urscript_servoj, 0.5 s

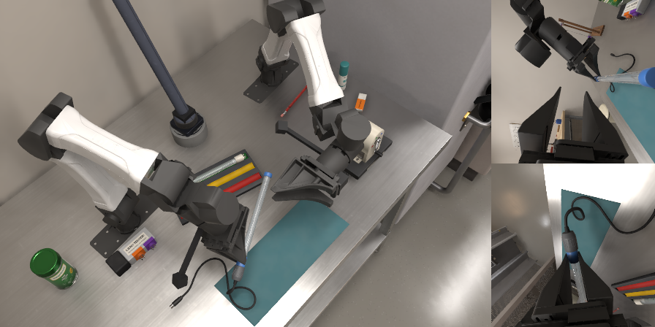R joints 15 -14 125 39 81 -88, 383 -228 115, 44 28 -85, -84 -20 -50, 18. L joints 31 27 102 -27 27 82, 382 -91 207, -7 -99 -9, -3 9 -100, 42. Camera 652 -424 985, -39 37 -84, 77 63 -8
servoj([0.2693, -0.2460, 2.1783, 0.6784, 1.4143, -1.5342]) # right
rq_move(195) # right
servoj([0.5374, 0.4658, 1.7792, -0.4796, 0.4728, 1.4353]) # left
rq_move(114) # left

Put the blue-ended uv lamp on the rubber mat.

servoj([0.3021, 0.0318, 1.9235, 0.9100, 1.5790, -1.3693]) # right
rq_move(210) # right
servoj([0.5128, 0.4335, 1.7883, -0.4080, 0.4452, 1.3919]) # left
